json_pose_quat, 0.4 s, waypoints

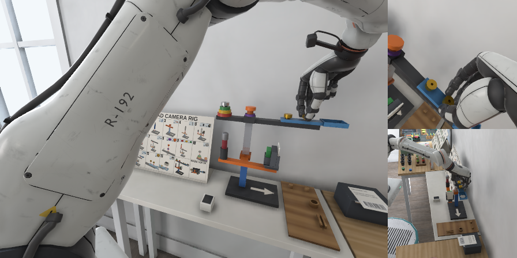R 745 -135 355, 3 2 -100, 83 55 3, 15, tips 29 46 177, 30 87 178, 3 76 177, -14 59 88, -30 57 80. Camera 74 -211 481, 72 62 -31, 65 -76 1
{"arm": {"position": [0.745, -0.135, 0.355], "rotation": [0.009, 0.474, 0.881, 0.015], "gripper": 0.015, "thumb": [0.029, 0.046, 0.177], "index": [0.030, 0.087, 0.178], "middle": [0.003, 0.076, 0.177], "ring": [-0.014, 0.059, 0.088], "little": [-0.030, 0.057, 0.080]}}

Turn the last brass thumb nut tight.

{"arm": {"position": [0.745, -0.134, 0.355], "rotation": [0.008, 0.474, 0.881, 0.014], "gripper": 0.020, "thumb": [0.013, 0.043, 0.176], "index": [0.043, 0.078, 0.177], "middle": [0.012, 0.089, 0.178], "ring": [-0.014, 0.060, 0.087], "little": [-0.030, 0.058, 0.080]}}
